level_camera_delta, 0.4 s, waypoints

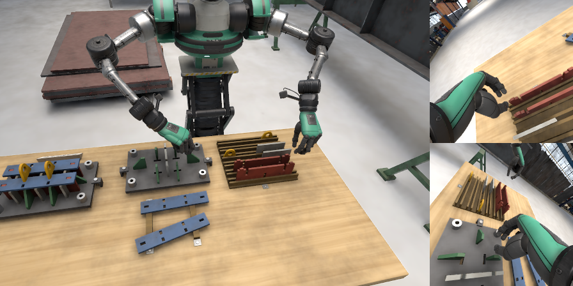R -90 671 677, 9 100 3, 98 -9 -17, 17, tips 14 31 125, 24 62 126, 6 63 125, -10 40 66, -22 39 60. L 330 643 679, -14 99 -4, -20 1 98, 17, tips 15 -31 124, 23 -63 125, 6 -63 125, -10 -40 66, -22 -39 60. Base. Camera 794, 3 68 73, 100 -4 0

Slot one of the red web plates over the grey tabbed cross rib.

R560497487504537498501t500499500i500500500m500500500r500500500l500500500 L493540490499500503500t500500500i500500500l500500500 B500500500
